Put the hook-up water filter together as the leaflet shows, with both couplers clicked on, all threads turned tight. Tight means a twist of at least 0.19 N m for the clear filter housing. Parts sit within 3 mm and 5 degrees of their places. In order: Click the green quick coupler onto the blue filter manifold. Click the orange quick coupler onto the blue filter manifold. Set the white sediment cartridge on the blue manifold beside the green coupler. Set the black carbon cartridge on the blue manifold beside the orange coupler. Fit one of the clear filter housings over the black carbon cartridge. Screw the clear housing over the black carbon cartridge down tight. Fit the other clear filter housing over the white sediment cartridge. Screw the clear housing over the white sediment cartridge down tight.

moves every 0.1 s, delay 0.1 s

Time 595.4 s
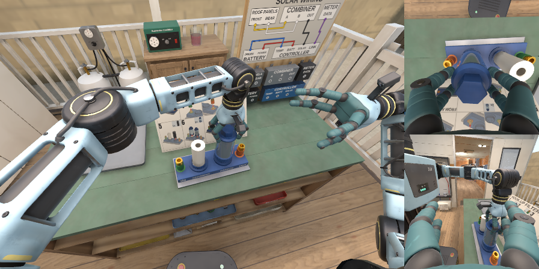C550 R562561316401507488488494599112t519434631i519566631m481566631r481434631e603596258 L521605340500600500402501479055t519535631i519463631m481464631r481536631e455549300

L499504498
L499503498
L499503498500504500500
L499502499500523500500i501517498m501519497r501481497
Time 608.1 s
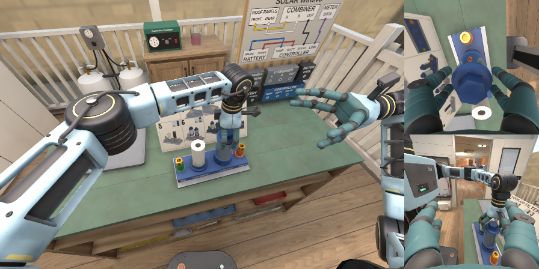C550 R562561316401507488488494599112t519434631i519566631m481566631r481434631e603596258 L521608340501600501522501402069t519542631i519458631m481458631r481542631e454550300

L499499499499424499500r500499500
L499499499500424500500
L499499499500424500500
L498499498500424500500
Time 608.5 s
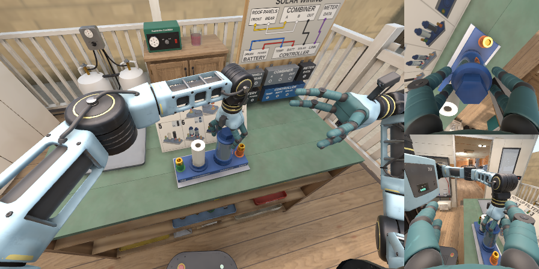C550 R562561316401507488488494599112t519434631i519566631m481566631r481434631e604596258 L521608340501600501581500441069t519542631i519458631m481458631r481542631e454550300

L498500498500424499500
L498500498500424499500
L499500499500424499500
L499499499499424499500
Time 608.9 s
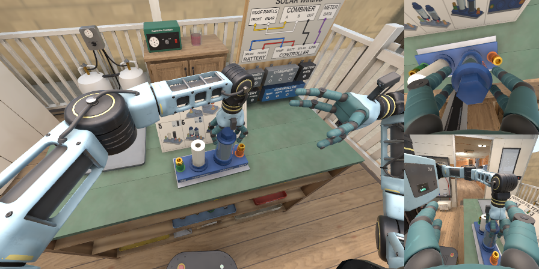C550 R562561316401507488488494599112t519434631i519566631m481566631r481434631e603596258 L521608340500600501598499519069t519542631i519458631m481458631r481542631e454550300

L499499499499424499500
L499499498500424499500
L499499498500424499500
L499499498500423499500
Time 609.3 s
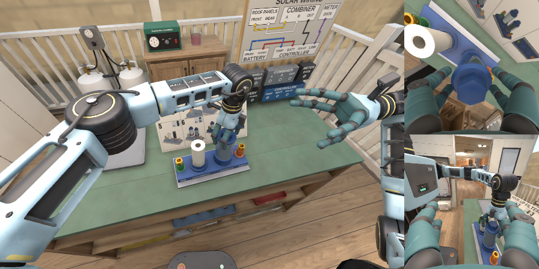C550 R562561316401507488488494599112t519434631i519566631m481566631r481434631e603596258 L521608340501600501544499590069t519542631i519458631m481458631r481542631e454550300

L499499499499423499500e502504500
L499499499499424499500
L499500499499424499500
L498500499499424499500
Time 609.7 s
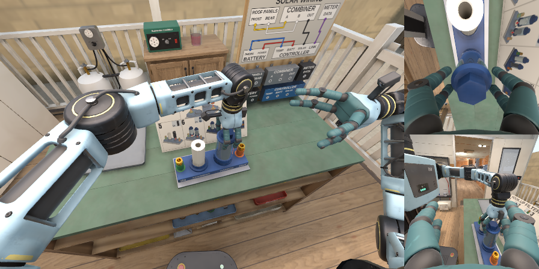C550 R562561316401507488488494599112t519434631i519566631m481566631r481434631e604596258 L521607340501600501473499596069t519542631i519458631m481458631r481542631e454550300

L498500498499424499500
L498499498500424499500
L499499498500424500500
L499499499500428500500
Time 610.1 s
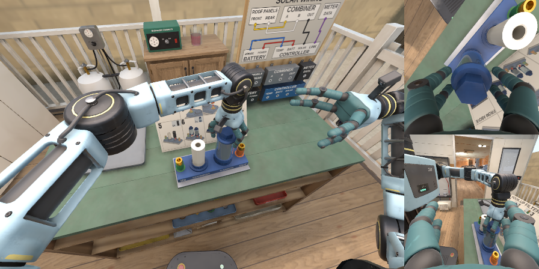C550 R562561316401507488488494599112t519434631i519566631m481566631r481434631e604596258 L521607340501600501411500546069t519542631i519458631m481458631r481542631e454550300

L499499499499447499500
L499499499500469499500
hold
hold
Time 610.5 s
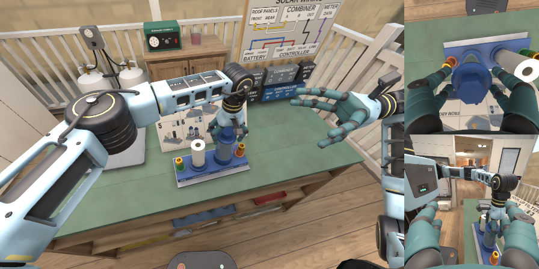C550 R562561316401507488488494599112t519434631i519566631m481566631r481434631e603596258 L521607340501600501401501483069t519542631i519458631m481458631r481542631e454550300

L498500498500499500500
hold
hold
Lt499493500i500506500m500506500r500494500
L499499499500501500500t499487500i500512500m500512500r500488500
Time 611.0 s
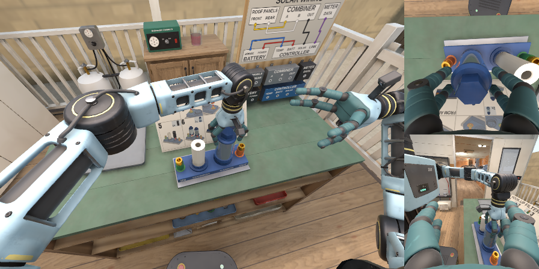C550 R562561316401507488488494599112t519434631i519566631m481566631r481434631e604596258 L521608340501600501402501480066t519541631i519459631m481458631r481541631e454550300

L499499499500503500500t500487500i500512500m500512500r500488500
L499499499500508500500t500499500i500503500m500502500r500498500
L499499499500520500500t500495499i500510499m500509499r500492499
L499499499500535500500t500491498i500517497m500516497r500485497
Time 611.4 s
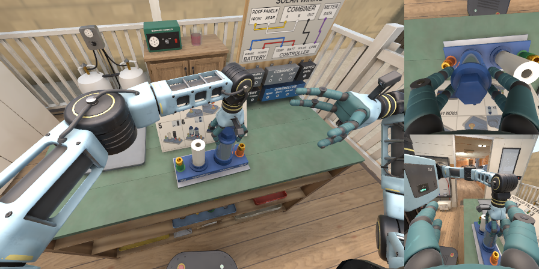C550 R562561316401507488488494599112t519434631i519566631m481566631r481434631e604596258 L521607340501600501401501487058t519536631i519462631m481463631r481537631e455550300

L499499499500552500500t500489498i500519497m500518497r500482497
L499499499501564500500
L499499498501571501500
L499499498501574501500i500517497
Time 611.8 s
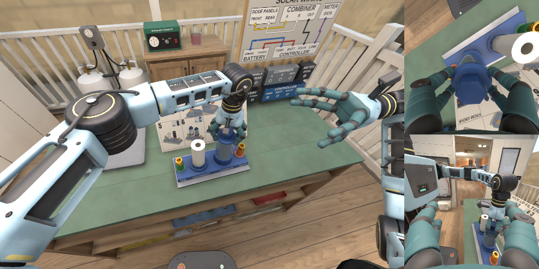C550 R562561316401507488488494599112t519434631i519566631m481566631r481434631e604596258 L521608340501600501411500546056t519535631i519463631m481464631r481536631e454550300

L499499498501576501500
L499499498501576501500
L499499498501577501500
L498499498501576501500
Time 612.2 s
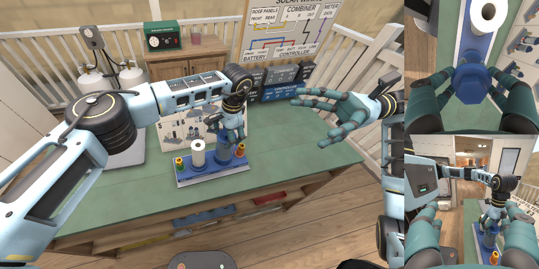C550 R562561316401507488488494599112t519434631i519566631m481566631r481434631e604596258 L521608340501600501473500596056t519535631i519463631m481464631r481536631e454550299

L498499498501576501500
L498499499501576501500
L498499499501577500500
L498499499501577500500
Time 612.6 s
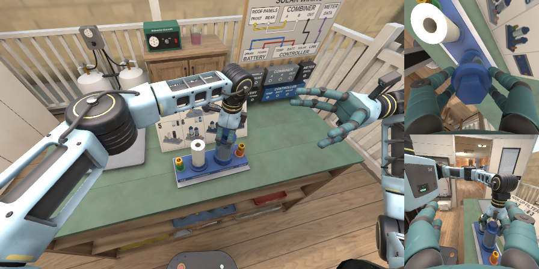C550 R562561316401507488488494599112t519434631i519566631m481566631r481434631e603596258 L521608340500600500553500585056t519535631i519464631m481464631r481536631e454550300

L498499499501577500500
L498499499502576500500
L498499499502576500500
L498499499501576500500
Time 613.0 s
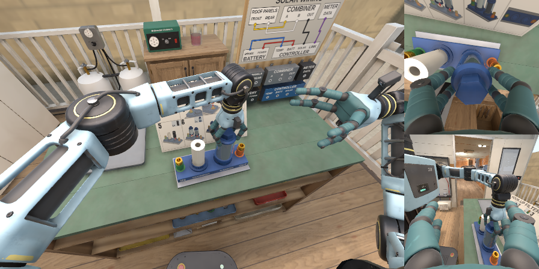C550 R562561316401507488488494599112t519434631i519566631m481566631r481434631e603596258 L521608340500600500596499529056t519535631i519464631m481464631r481536631e454551300

L498499499501576500500
L498499499501576500500
L498499499501576500500
L499499499501577500500
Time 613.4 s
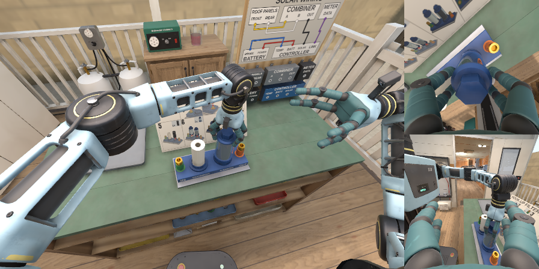C550 R562561316401507488488494599112t519434631i519566631m481566631r481434631e603596258 L521608340500600501586500449056t519536631i519464631m481464631r481536631e454551300

L499499499501577500500
L499499499501577500500
L499499499501576500500
L499500499501576500500
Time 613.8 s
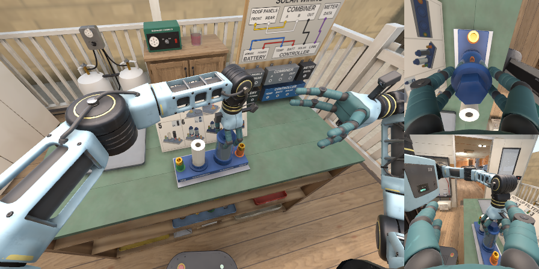C550 R562561316401507488488494599112t519434631i519566631m481566631r481434631e604596258 L521608340501600501510501401056t519536631i519464631m481464631r481536631e454551300

L499500499501576501500
L499499499501573501500
L499499499500554501500
L499499499500531500500
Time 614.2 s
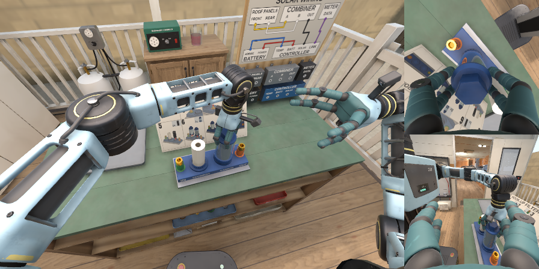C550 R562561316401507488488494599112t519434631i519566631m481566631r481434631e604596258 L521609340500600501438501421056t519535630i519464631m481464631r481536631e455551300

hold
hold
hold
hold
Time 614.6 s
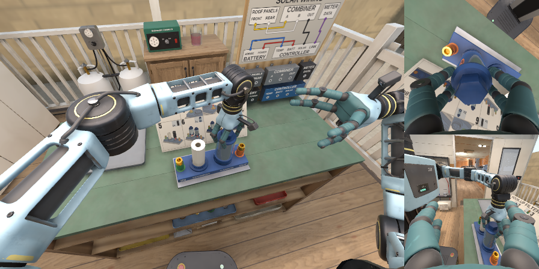C550 R562561316401507488488494599112t519434631i519566631m481566631r481434631e604596258 L521609340500600501430501429058t519536630i519463631m481463631r481537631e455551300

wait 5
Lt500495499i501508499m501508499r501491499
Lt500499500i500499500m500500499r500499500
L500499499500498500500t500502500i500498500m500498500r500502500
L499499499500493500500t500504500i500496500m500496500r500504500
L499499499500479499500t500505500i500495500m500495500r500505500
L499499499500463499500t499505500i500496500r500505500
L499499499500446499500t499502500i500498500r500503500
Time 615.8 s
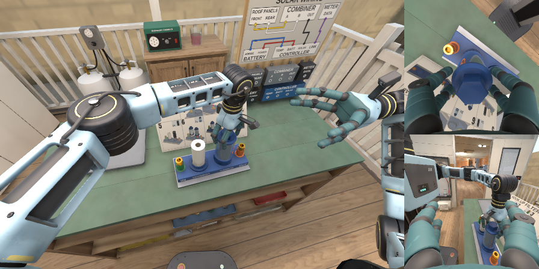C550 R562561316401507488488494599112t519434631i519566631m481566631r481434631e604596258 L521608340501600501443501418067t519542631i519458631m481459631r481541631e455551300

L499499498500435499500r500501500
L499499498500428499500
L499499498500426499500
L498499499500424499500
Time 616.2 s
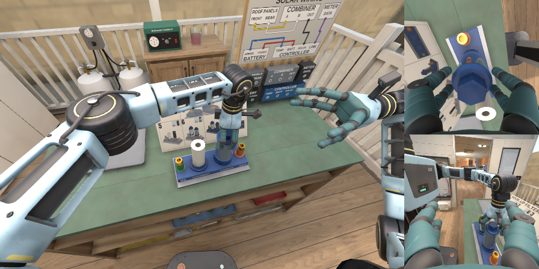C550 R562561316401507488488494599112t519434631i519566631m481566631r481434631e604596258 L521608340501600501502501400068t518542630i519458631m481458631r481542631e455551300

L498499499499424499500
L499500499499424499500
L499500499499424499500
L499500498500424500500
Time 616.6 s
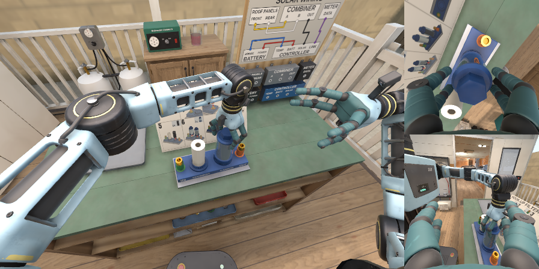C550 R562561316401507488488494599112t519434631i519566631m481566631r481434631e604596258 L521608340501600501575500434068t518542630i519458631m481458631r481542631e455550300

L499499498500424500500
L499499498500424500500
L499499498500424499500
L499499499500424499500
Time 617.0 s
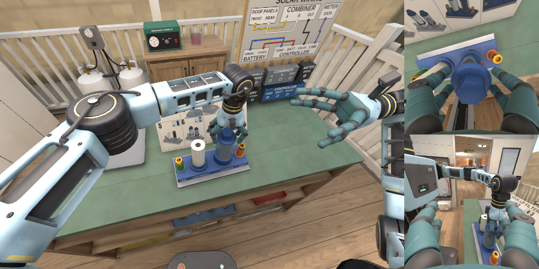C550 R562561316401507488488494599112t519434631i519566631m481566631r481434631e604596258 L521608340500600501598500520068t518542630i519458631m481458631r481542631e455550300

L498499499500424499500
L498499499499424499500
L499499498499424499500
L499499498499424499500
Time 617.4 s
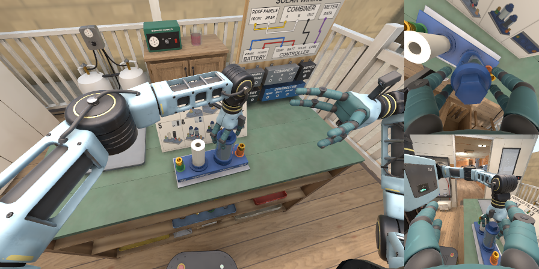C550 R562561316401507488488494599112t519434631i519566631m481566631r481434631e604596258 L521608340501600501552499585068t518542630i519458631m481458631r481542631e455550300

L499500498500424499500
L499500499500424499500
L499500499500423499500
Re500498501 L498499499499423499500e503504499
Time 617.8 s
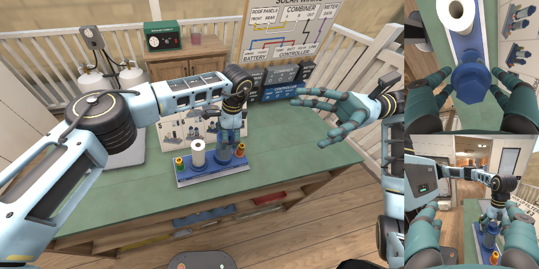C550 R562561316401507488488494599112t519434631i519566631m481566631r481434631e604596258 L521608340501600501473499596068t518542630i519458631m481458631r481542631e455550300

L498499498499424499500
L498499498499424499500
L499500498499424499500
L499499499499424499500
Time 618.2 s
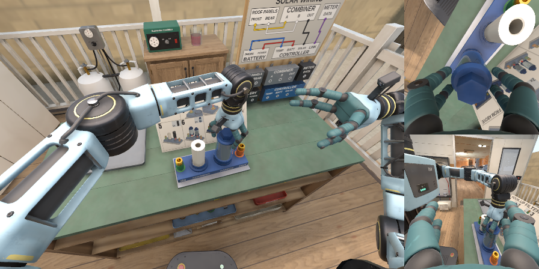C550 R562561316401507488488494599112t519434631i519566631m481566631r481434631e604596258 L521609340501600501411500545068t518542630i519458631m481458631r481542631e454551300

L499499499499428499500
L499499499500447500500
L499499498500469500500
hold
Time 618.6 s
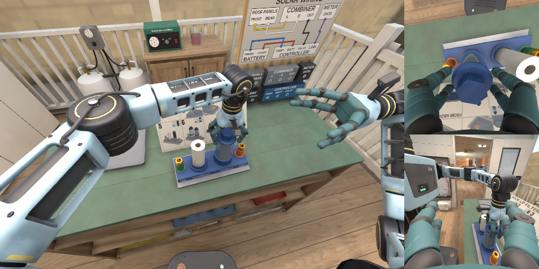C550 R562561316401507488488494599112t519434631i519566631m481566631r481434631e604596258 L521609340501600501401501486068t518542630i519458631m481458631r481542631e455551300

hold
hold
hold
Lt500493501i500506500m500507501r500494500
L498500499500501500500t500487501i500512500m500513501r500488500
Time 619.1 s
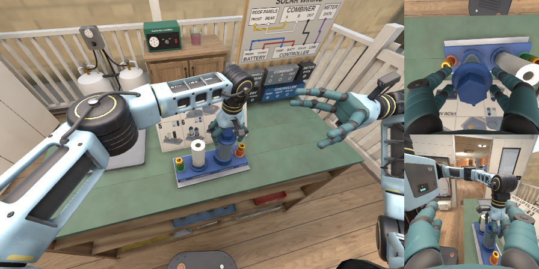C550 R562561316401507488488494599112t519434631i519566631m481566631r481434631e604596258 L521609340501600501402501480066t518541631i519459631m481459631r481541631e455551300

L498500499500503500500t500487500i500512500m500513500r500488500
L499500499500507500500t500499500i500502500m500502500r500498500
L499500499500520500500t500495499i500509499m500509499r500492499
L499500499501535500500t500490498i500516498m500516497r500485498
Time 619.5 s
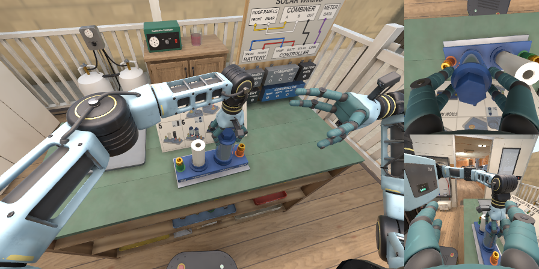C550 R562561316401507488488494599112t519434631i519566631m481566631r481434631e604596258 L521609340501600501401501484058t518537631i519463631m481463631r481537631e455551300

L499500499501552500500t500488498i500518497m500518497r500483497
L499499499501564500500
L499499499501571501500
L499499499501575501500
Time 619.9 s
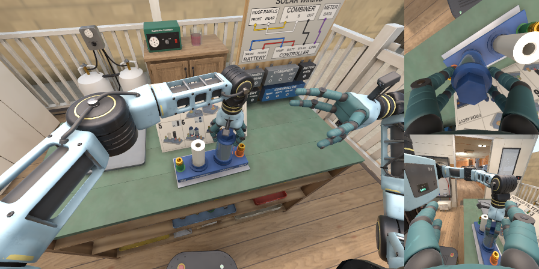C550 R562561316401507488488494599112t519434631i519566631m481566631r481434631e604596258 L521609340501600501411500546056t519536631i519464631m481464631r481536631e455551300

L499499499501576501500
L499499499501576501500
L499499499501576501500
L499499499501576501500
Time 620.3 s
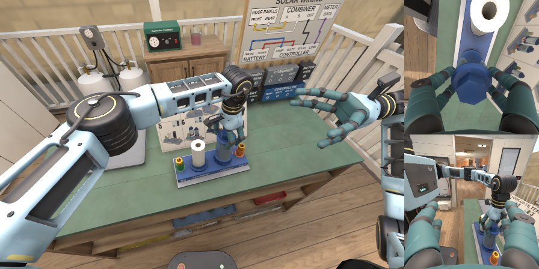C550 R562561316401507488488494599112t519434631i519566631m481566631r481434631e604596258 L521609340501600501473500596056t519536631i519464631m481464631r481536631e455551300

L499499499501577501500
L499499499501577501500
L499499499501577500500
L499499499501576500500
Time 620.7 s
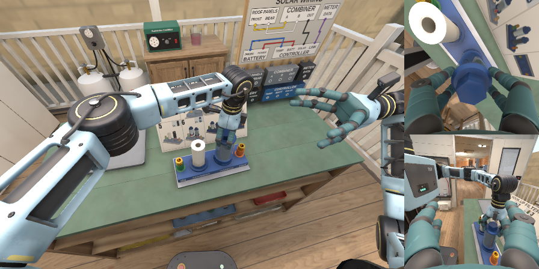C550 R562561316401507488488494599112t519434631i519566631m481566631r481434631e604596258 L521609340500600500544500590056t519536631i519464631m481464631r481536631e455551300

L499499499501576500500
L499499499502576500500
L499499499502576500500
L499499499501576500500
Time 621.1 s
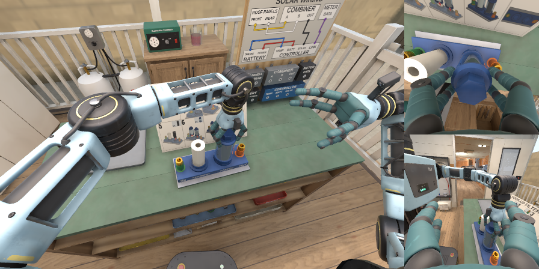C550 R562561316401507488488494599112t519434631i519566631m481566631r481434631e604596258 L521609340500600500596500529056t519536631i519464631m481464631r481536631e455551300

L499499499501577500500
L499499499501577500500
L499499499501577500500
L499499499501576500500
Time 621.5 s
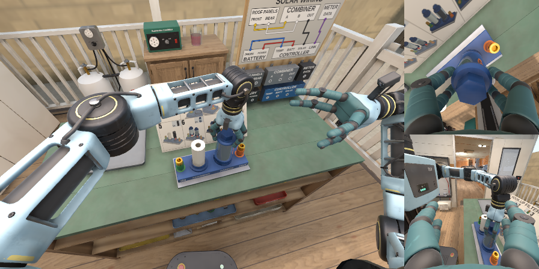C550 R562561316401507488488494599112t519434631i519566631m481566631r481434631e604596258 L521609340500600501586500449056t519536631i519464631m481464631r481536631e455551300

L499499499500576500500
L499499499500576500500
L499499499500576500500
L499499499501576500500
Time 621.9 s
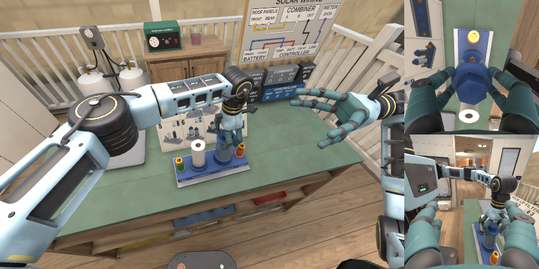C550 R562561316401507488488494599112t519434631i519566631m481566631r481434631e604596258 L521610340500600501521501402056t519536631i519464631m481464631r481536631e455551300

L499499499501577500500
L499499499501574500500
L499499499500556501500
L496499500500534501500t497493499i501514498m501517497r501480497
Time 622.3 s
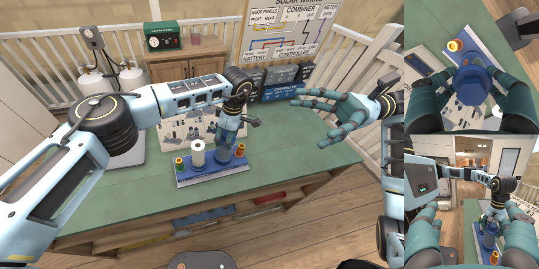C550 R562561316401507488488494599112t519434631i519566631m481566631r481434631e603596258 L521610340501600501446501416049t521533631i519467631m481464631r481539631e454551300

Li501512498m501517497r501480497
Li501511498m501517497r501476497
Li501511498m501517497r501476496
Li501511498m501517497r501477497
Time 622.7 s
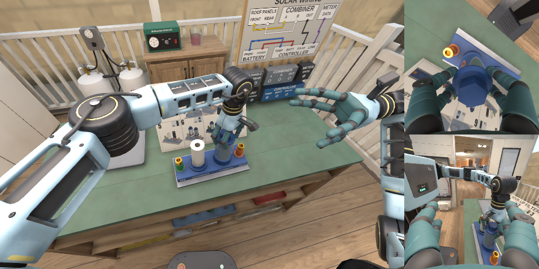C550 R561561317401507488488494599112t519434631i519566631m481566631r481434631e603596258 L521610340501600500432501427049t521532631i519468631m481464631r481540631e454552300

Lt499496499i501509498m501513498r501484498
Lt499498500i500503500m500504500r500495500
Lt500501500i500499500m500499500r500501500
Lt499503500i500497500m500497500r500503500
Lt499505500i500496500m500495500r500505500
Lt499512500i500488500m500489500r500510500
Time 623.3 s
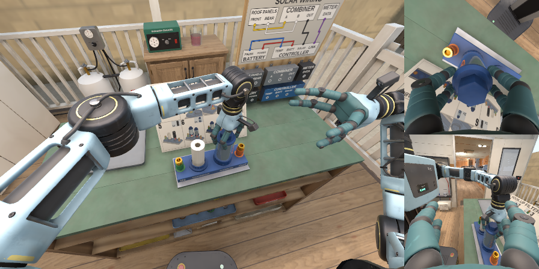C550 R561561317401507488488494599112t519434631i519566631m481566631r481434631e603596258 L521610340501600500430501428056t521536631i519464631m481461631r481542631e455551300

L498497499t498512500i500487500m500493500r500505500
L499488498i500491500m500497500r500501500
L500475497t499501500i500498500r500497500
L499458498
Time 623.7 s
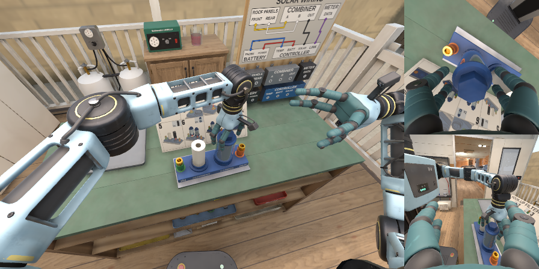C550 R562561316401507488488494599112t519434631i519566631m481566631r481434631e604596257 L521608340501600501430501429078t519548631i519453631m481454631r481547631e455551299

L498447498
L498448498i500501500
L498457498
L498473498
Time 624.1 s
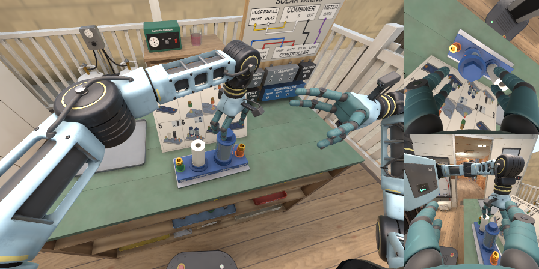C550 R562561316401507488488494599112t519434631i519566631m481566631r481434631e604596258 L521593340501600501430501429076t519546631i519454631m481455631r481545631e455544299

hold
hold
hold
hold
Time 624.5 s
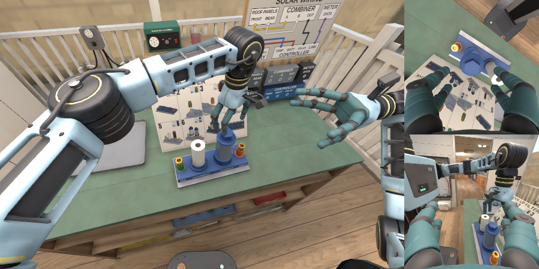C550 R562561316401507488488494599112t519434631i519566631m481566631r481434631e604596258 L521588340500600501430501429075t519546631i519454631m481455631r481545631e456541299

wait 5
B499502497
B496508487
B492518472
B487528456
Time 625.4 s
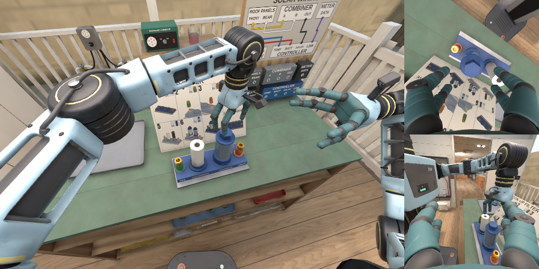C550 R561562316401507488488495599112t519434631i519566631m481566631r481434631e602596256 L520589340500600500430500429075t519546631i519454631m481455631r481545631e454541298

B484536443
B481543434
B480547427
B479550423
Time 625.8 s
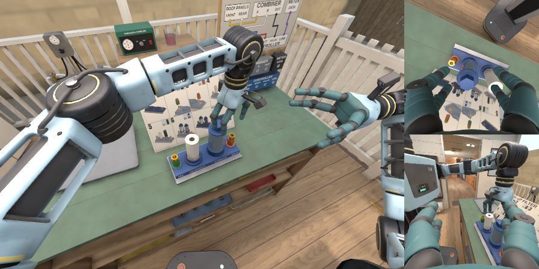C550 R561561316401507488488494599112t519434631i519566631m481566631r481434631e604596262 L520588340500600501430501429075t519546631i519454631m481455631r481545631e455541299

B480550423
B480548427
B482543433
B484536442
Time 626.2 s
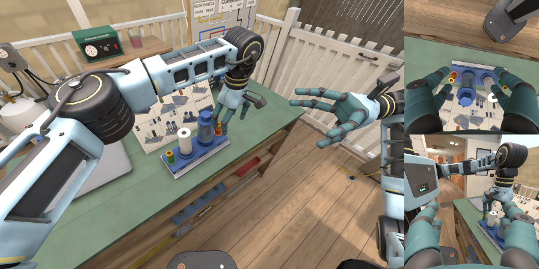C550 R562561317401507489488494599112t519434631i519566631m481566631r481434631e604596258 L521588340500600501430501429075t519546631i519454631m481455631r481545631e456541299

B488528454
B491520469
B495510484
hold
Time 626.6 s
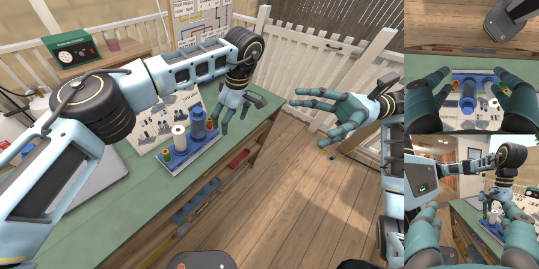C550 R562561317401507489488494599112t519434631i519566631m481566631r481434631e604596258 L521588340500600501430501429075t519546631i519454631m481455631r481545631e457541299

L500500499
hold
hold
hold
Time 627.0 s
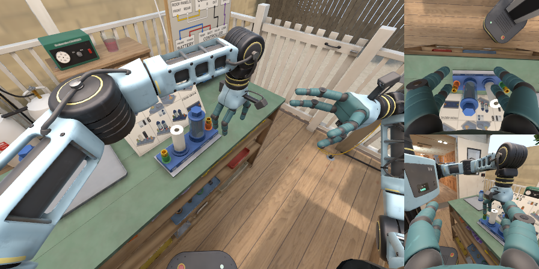C550 R562561316401507488488495599112t519434631i519566631m481566631r481434631e603596257 L521589340500600500430500429075t519546631i519454631m481455631r481545631e455541298

hold
hold
hold
L490499498500492500500
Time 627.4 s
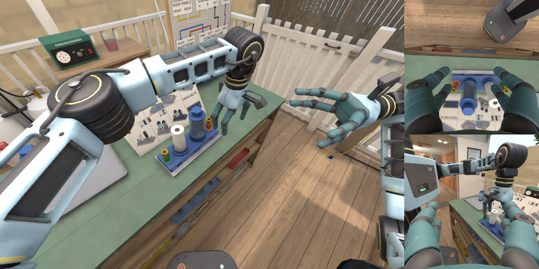C550 R562561316401507488488494599112t519434631i519566631m481566631r481434631e604596258 L521588340501600501430501429075t519546631i519454631m481455631r481545631e456541299

L477498497500483500500
L459498496500469500500
L445499496500458500500
L436501495500448500500
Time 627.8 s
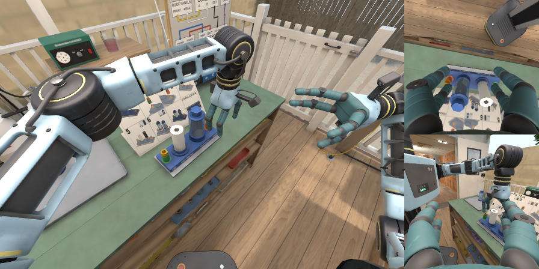C550 R562561316401507488488494599112t519434631i519566631m481566631r481434631e603596258 L513588340500600501445501416075t519546631i519454631m481455631r481545631e449541300

L433502495500442500500
L434503495499439500500
L436503495499438500500
L438504496499438500500
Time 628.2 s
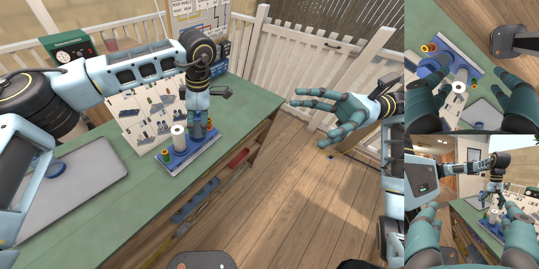C550 R562561316401507488488494599112t519434631i519566631m481566631r481434631e604596258 L491589339500600501512501401075t519546631i519454631m481455631r481545631e425541299

L439504496499438500500
L440504497499438500500
L441503497499438500500
L443503497500438500500
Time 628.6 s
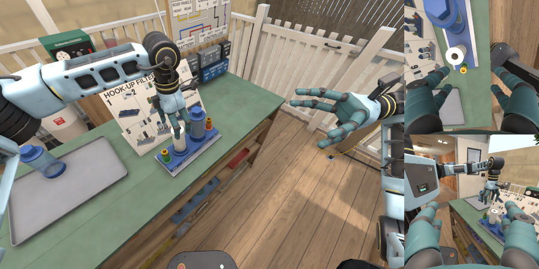C550 R562561316401507488488494599112t519434631i519566631m481566631r481434631e604596258 L473590338500600501571500430075t519546631i519454631m481455631r481545631e410542294

L444504497500438500500
L444504498500438501500e465501477
L444504498499438500500e468498476
L444504498499438500500e470500476
